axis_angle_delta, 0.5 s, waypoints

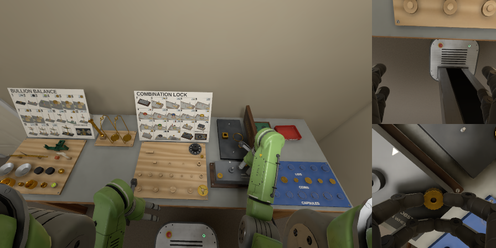R 403 -293 69, 0 0 -100, 67 -74 0, 19, tips 19 -18 130, 18 18 131, -18 6 130, -18 -6 130. L 188 187 121, 0 0 -100, 0 -100 0, 126, tips 18 74 147, 18 -74 147, -18 -74 147, -18 74 147. Base. Camera 106 2 797, 61 1 -79, 2 -100 0

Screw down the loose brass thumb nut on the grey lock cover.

right position: -0.1 0.2 0.0; rotation: -0.01 0.01 -1.00 6.6; gripper: 0.5; thumb: 0.0 0.6 -0.3; index: 0.1 -1.0 -0.4; middle: 0.0 -0.7 -0.4; ring: 0.0 0.7 -0.4
left position: 0.0 0.0 0.0
base: 0.0 0.0 0.0
